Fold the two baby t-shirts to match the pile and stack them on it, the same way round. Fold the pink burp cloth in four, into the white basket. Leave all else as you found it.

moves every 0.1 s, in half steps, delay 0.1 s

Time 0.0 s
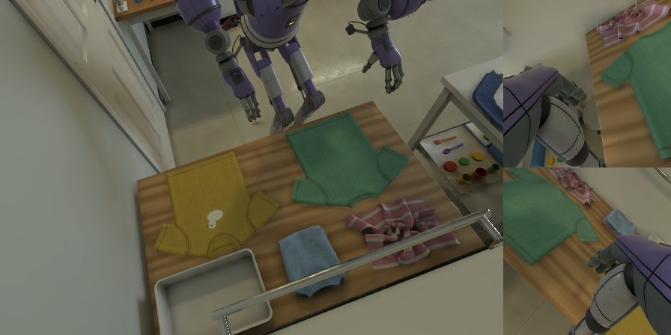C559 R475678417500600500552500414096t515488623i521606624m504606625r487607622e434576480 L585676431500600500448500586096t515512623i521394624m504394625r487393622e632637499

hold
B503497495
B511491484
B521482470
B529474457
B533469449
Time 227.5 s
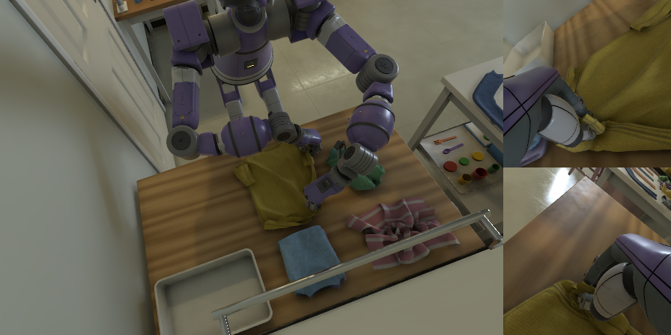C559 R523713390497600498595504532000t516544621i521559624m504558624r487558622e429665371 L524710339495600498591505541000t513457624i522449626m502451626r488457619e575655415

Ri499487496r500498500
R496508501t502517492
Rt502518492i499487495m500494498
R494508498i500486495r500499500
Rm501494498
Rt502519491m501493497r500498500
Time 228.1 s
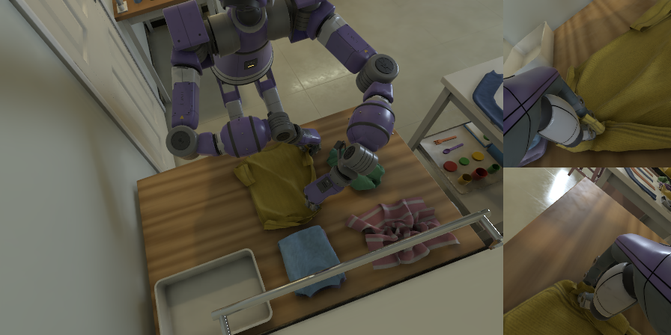C559 R523713390497600499595503532000t516545621i521559625m504558624r487556622e429665371 L524710339495600498591505541000t513457624i522449626m502451626r488457619e575655415

hold
R496506499
hold
Ri499485494
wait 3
L505498497
R498504499 L512496495500498500500
R498502499 L521492494
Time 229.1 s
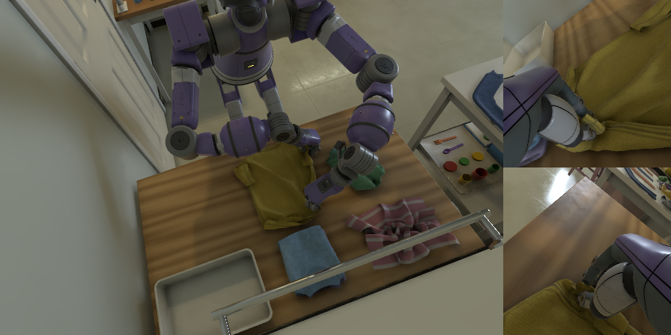C559 R523713390497600499595503532000t516545621i522559625m504558625r487554622e429665371 L524710338495600498591505541000t513457624i522449626m502451626r488457619e575655415

R498500499 L529490494
R500496500 L536490492501500498500
R500492500 L538492491
R499490502502500499500 L541496489
R500490500 L541500489
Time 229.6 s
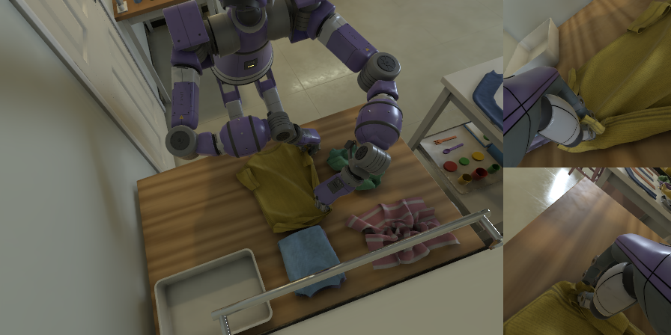C559 R522712390496600499595504532000t516545621i522559625m504557624r487554622e429664370 L533707336496600498591505542000t513457624i522449626m502451626r488457619e576654415

R500490500501500498500 L536502492
R500492500501500496500 L532502491
R500494500501500496500 L525502493
R500496500501500496500 L518502495
hold
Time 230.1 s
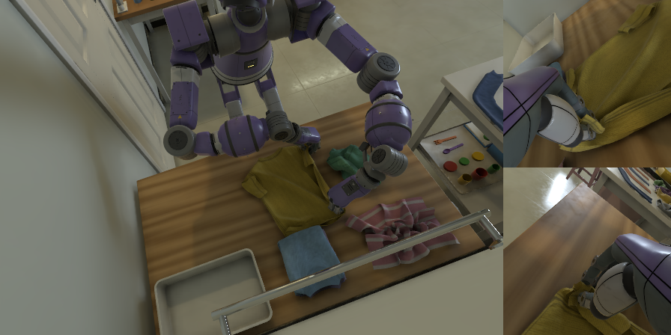C559 R523710390499600500595501532000t516545621i522559625m504557624r487554622e427664370 L542708334495600498591505541000t513457624i522449626m502451626r488457619e575654415

hold
hold
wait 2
R501500504 L499500504
R502500509500502500500 L498500508
R506500516500504500500 L497502511501502498500
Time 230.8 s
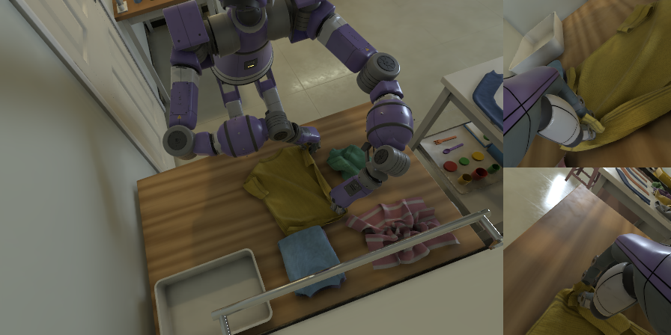C559 R523710390500600500595500532000t516545621i522559625m504557624r487554622e427664370 L542708335496600498591505541000t513457624i522449626m502451626r488457619e576654415

R508500521500504500500 L493502515501504498500
R508500523500506500500 L492502519501504498500
R508500528500506500500 L491502522501504496500
R510500528500506500500 L491502524501504496500e516492509
R510500528500506500500 L491500522501506498500
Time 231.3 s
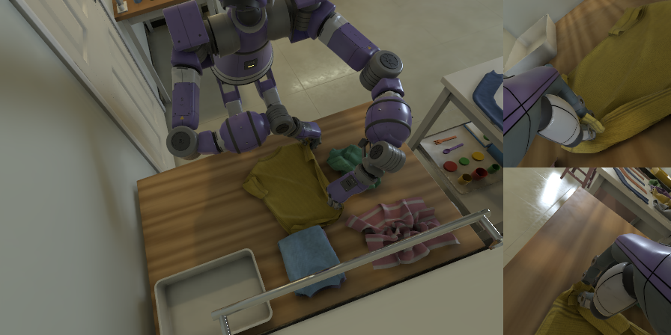C559 R524710396500600500596500527000t516545621i522559625m504557624r487554622e429666371 L541708339498600499592503539000t513457624i522449626m502451626r488457619e579654417

R509500526500506500500 L492500520501504498500
R508500523500506500500 L493500517501504498500
R506500516500504500500 L494502513
R505500512500502500500 L495500509501502498500
R502500507500502500500
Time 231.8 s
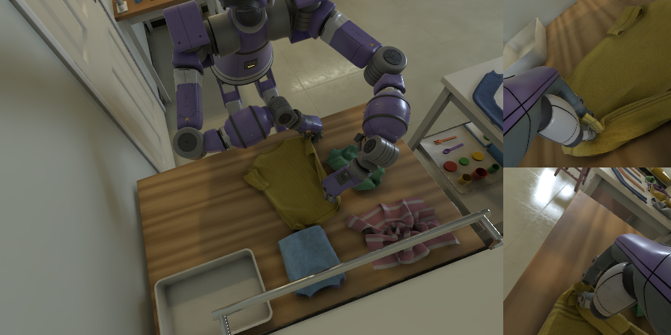C559 R527710402500600500597500522000t516545621i522559625m504557624r487554622e433668372 L539708344500600499593501536000t513457624i522449626m502451626r488457619e582653420

hold
hold
hold
hold
R497494497501498498500 L500498500
R495490496502496494500 L500496500502498499500
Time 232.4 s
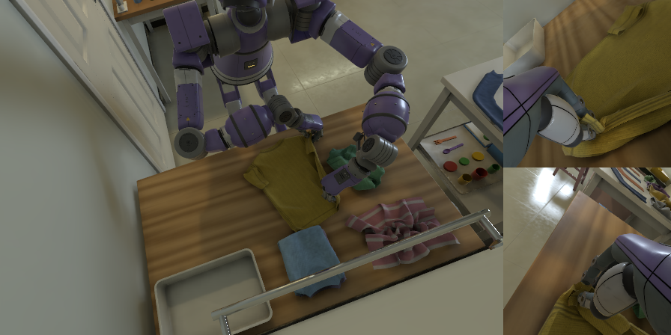C559 R527710403500600500598500522000t516545621i522559625m504557624r487554622e433669372 L538708345500600499594500535000t513457624i522449626m502451626r488457619e582653420

R491484495503492490500 L499492498503496497500
R487480494503490489500 L499492498502496494500
R483476488503488484500 L499490498502496492500
R479478485505486483500 L499490498505494491500
R473482486507486483500 L497492497505494489500
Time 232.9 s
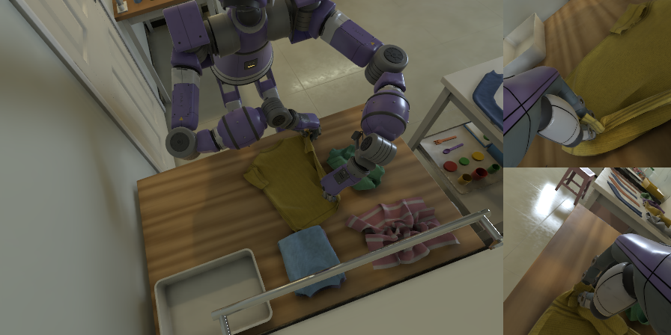C559 R524704401511599503595489530000t516545621i522559625m504557624r487554622e423667372 L538706344505600502592495538000t513457624i522448626m502451626r488457619e581651419

R470486482507486483500e446486507 L495494496505494489500
R468490482508486481500 L495496496506492487500
R468494480508486481500 L495496494506492487500
R468502482508488481500 L494502494506494487500
R470508481508490481500 L494504492506494487500
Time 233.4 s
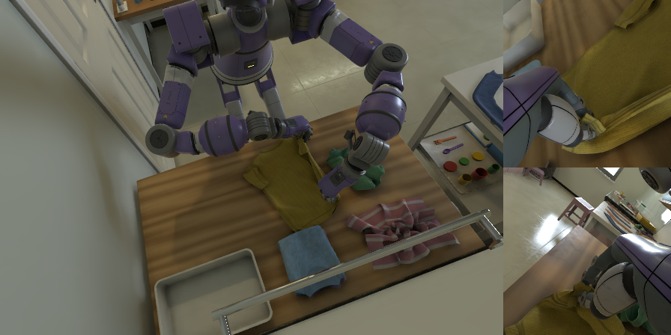C559 R516701396526596512587471540000t516545621i522559625m504557624r487554622e409666375 L537705343515598509588483544000t513456624i522448626m502451626r488457619e578647415

R472516483510490482500 L494506492507492485500
R476518484510490482500 L494510494506492487500
R479522487509492484500 L494512494506494487500
R485524489507494485500 L495512494505494489500
R490520493505496489500 L495510494504496493500
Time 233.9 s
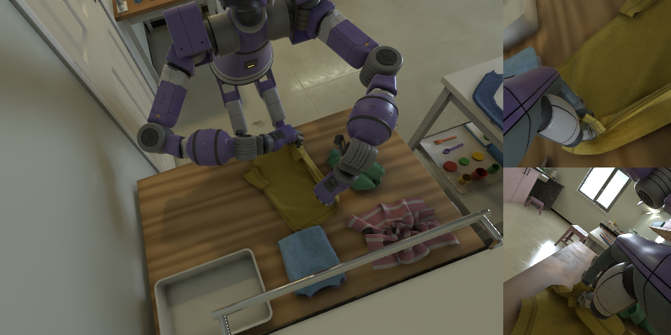C559 R510705392539589522578455544000t516545621i522559625m504557624r487554622e402672382 L536707342526595516583470548000t513456624i522448626m502451626r488457619e573646410

R493516496504498493500 L497510497504498495500
L498506499501498496500
hold
R500500500
hold
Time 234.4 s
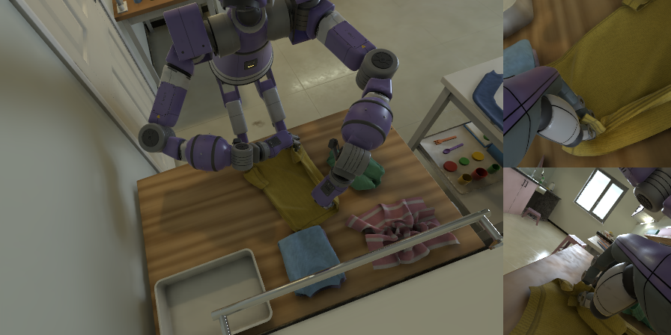C559 R509708392543587525575450544000t516545621i522559625m504557624r487554622e401674384 L536709341529594518580466549000t513456624i522448626m502451626r488457619e571646409

hold
R495500496 L501502498
R492502493501498498500 L501502496501500498500
R490502493 L499502496
R490502493502500499500 L499502496501500496500
R490502493502500499500 L501502496
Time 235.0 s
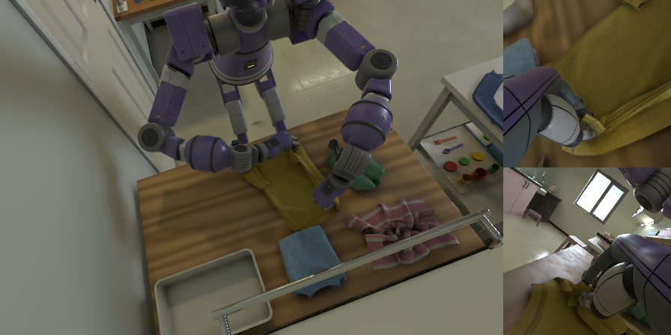C559 R508708390544586526574449544000t516545621i522559625m504557624r487554622e400674385 L536709341530594518580465549000t513456624i522448626m502451626r488457619e571646409

R490502493501500496500 L501502496501500498500
R490502493 L501502496501500498500
R490502493501500498500 L499504496
L501502496501500498500
hold
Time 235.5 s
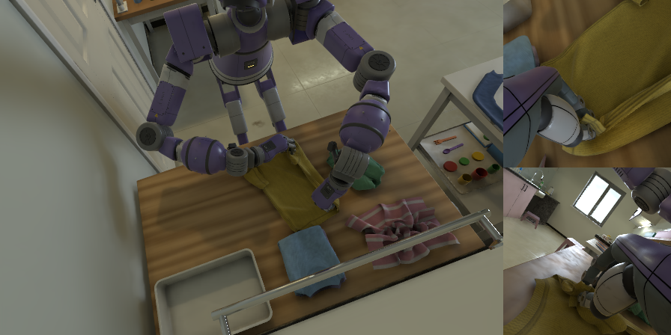C559 R505709388546585527573447543000t516545621i522559625m504557624r487554622e398675386 L536710340531593519579463548000t513456624i522448626m502451626r488457619e568646407

R500500500
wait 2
Rt502515493i498487496m500494498r500501500 L498500501t505472485i497520490m503509494r500498501
R500498500t500502498i498495498m500500499r500506500 Lt504489494i498507496m502499497r499491502
Rt499488502i499504500m500507500r500508499 Lt502509500i499491499m501487500r499480503
Rt499483503i500507501m500509501r500508499 Lt502517501i499491499m502483501r499479502
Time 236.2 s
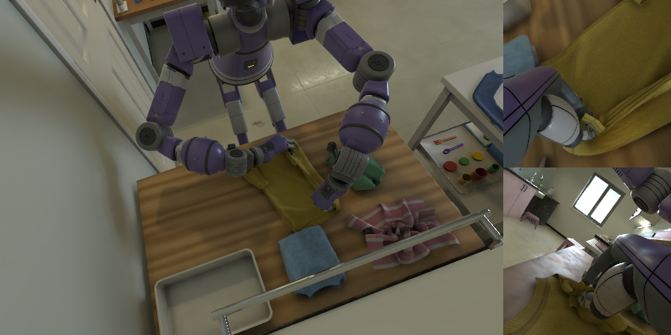C559 R505709388546585527573447543000t515544621i521559625m504558624r487557622e398675386 L536710340532593519579463548000t513456623i521446626m502448626r488452621e568646407

Rt500482503i500509501m500509501r500508500 Lt502519502i499486499m502486499r500486500
Rt500490502i500505501m500504501 Lt501512501i500490500m501493499r501494499
Rt500497500i500501500m500501500 Lt500504500i500495500
R500496500 L498494499m500501500r500499500
R498486499499502504500e492482491 L497484497499500502500t500499500i500501500
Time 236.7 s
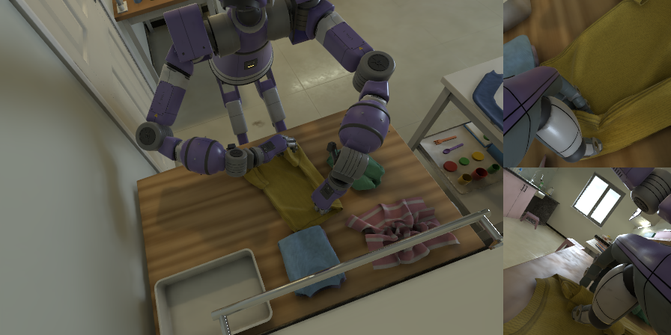C559 R505709388546585527573447543026t515526625i521567626m504567625r487567622e398675386 L536710340532593519579463548026t515474624i521433625m504433625r488434621e568646407

R494472498498504508500 L494470494498500506500
R489462497495506511500 L492460491495500509500e508480502
R480458492493508515500 L491454495493500510500m500499500r500499500
R469458484491510516500 L493456502493500510500
R461462478490512518500t500499500i500501500m500501500r500501500 L492462512494502513500t500501500i500499500r500499500
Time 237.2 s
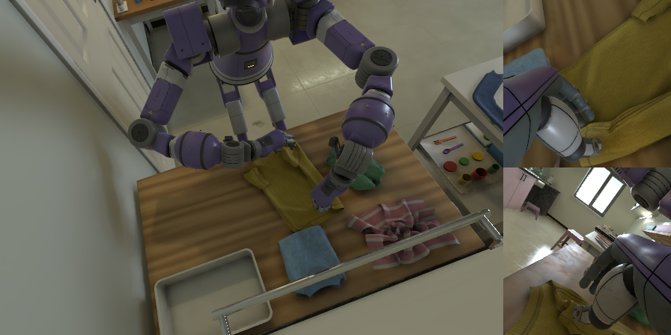C559 R501700387539590521580456541025t515527624i521566626m504567625r487567622e393664383 L534700338526595515581470550024t515473624i521433625m504434625r487433621e571642408

R449466468492512520500 L490464520493502515500m500499500r500499500
R442470464492512519500i500502500r500502500 L490470526494502513500t500502500i500498500m500498500r500498500
R440474457492514519500t500499500m500501500r500501500 L489474530494502513500
R444480458495514517500 L488480532495500511500t500502500i500498500m500498500r500498500
R449486455495512515500 L486486533495500509500
